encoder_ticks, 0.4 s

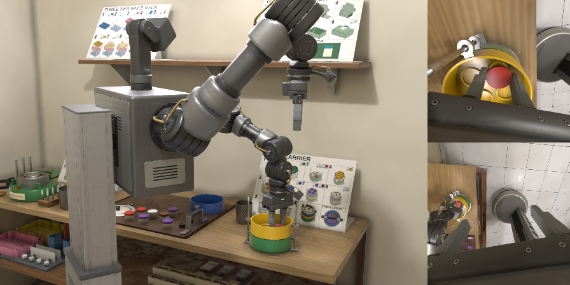R joints 151 34 -121 118 -75 46 -154, 414 -264 515, 0 0 -100, -64 -77 0, 110. L joints 86 -7 -118 64 -63 8 83, 552 4 95, 0 0 -100, -99 -14 0, 41. Torso joints 812. Camera -431 -1314 715, 47 86 -19, 88 -48 0
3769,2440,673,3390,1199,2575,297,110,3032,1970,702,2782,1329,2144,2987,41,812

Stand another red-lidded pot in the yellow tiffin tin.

3768,2440,673,3389,1199,2576,297,110,3032,1969,701,2780,1329,2145,2986,56,812
